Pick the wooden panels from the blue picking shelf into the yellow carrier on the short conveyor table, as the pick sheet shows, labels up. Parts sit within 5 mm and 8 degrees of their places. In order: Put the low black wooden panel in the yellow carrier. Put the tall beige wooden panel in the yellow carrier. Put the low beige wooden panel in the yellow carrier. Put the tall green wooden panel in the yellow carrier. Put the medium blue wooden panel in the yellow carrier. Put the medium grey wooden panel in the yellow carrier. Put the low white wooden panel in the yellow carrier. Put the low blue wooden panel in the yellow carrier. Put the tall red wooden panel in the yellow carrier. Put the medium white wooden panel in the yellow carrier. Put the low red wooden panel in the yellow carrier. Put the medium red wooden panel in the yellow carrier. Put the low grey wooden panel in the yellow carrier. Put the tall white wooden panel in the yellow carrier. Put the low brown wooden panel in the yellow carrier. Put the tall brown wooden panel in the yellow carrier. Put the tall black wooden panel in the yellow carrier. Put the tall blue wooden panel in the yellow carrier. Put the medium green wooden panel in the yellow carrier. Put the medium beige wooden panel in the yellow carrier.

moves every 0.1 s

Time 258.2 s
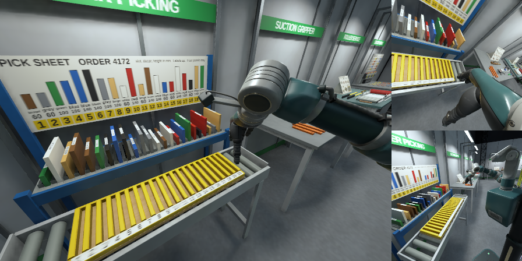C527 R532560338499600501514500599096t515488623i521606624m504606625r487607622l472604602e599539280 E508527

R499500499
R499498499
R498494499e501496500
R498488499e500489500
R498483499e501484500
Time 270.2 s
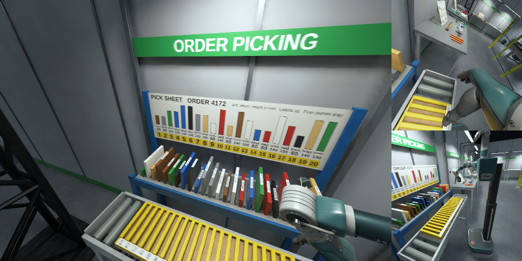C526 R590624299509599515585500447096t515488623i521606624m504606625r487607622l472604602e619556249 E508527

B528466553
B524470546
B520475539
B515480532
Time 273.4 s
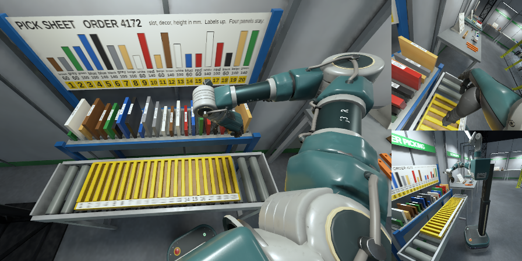C552 R534614340499598517600500504074t515488623i516605624m505550597r488549601l475560605e584546319 E474552

Rr503491465l504479458
Rm501499492r500500487l501498479
Rm500500498l500502494
R499503499502500500500t500504501i499496501l500501496
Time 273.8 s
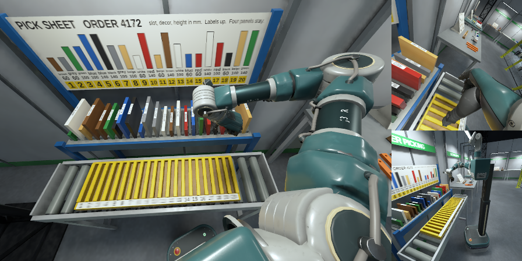C552 R534614340499598517600500504072t515488623i516605624m506544574r490540567l478538563e584546319 E474552

R498513502507500500500t500510501i499490501
R497524505513499501500t500511501i500489501
R497531507516499501500t500513500i500487500
R497533508518499501500t500512500i500487500
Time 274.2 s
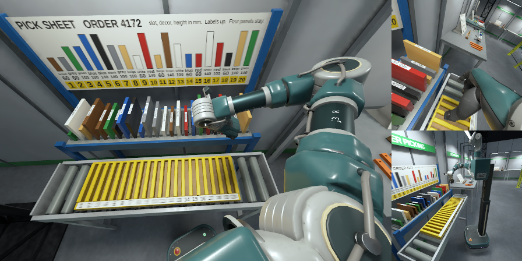C552 R533622343499595532600500504054t515500624i515593625m506544574r490540567l478539560e582549321 E474552

R497534508518499501500t500513500i500487500
R497534508518499501500t500514500i500487500
R497534509518499501500t500513500i500488500
R497534511519500501500t500511500i500488500e479521509
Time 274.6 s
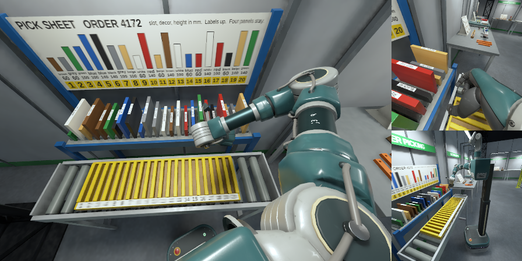C552 R532636348497584554600500505030t515516624i515577625m506544574r490540567l478539560e576558324 E474552

R497533513518500501500t500509500i500494500
R497529516516499501500t500507500i500496500
R498523519512499500500t500502500i500497500
R499515518508500500500t500503500
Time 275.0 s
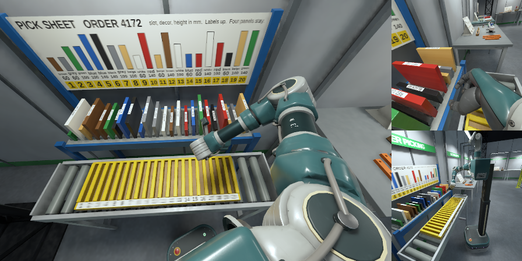C552 R531648356496570571600500505017t515524624i515570625m506544574r490540567l478539560e568566327 E474552

R499509515505500500500t501507499i501492499m500500499r500500499l501500499
R499504510t500501500i500499500m500500499l501500500
R499501504t500506499i500494499
Rt499498500i499502500m500500501
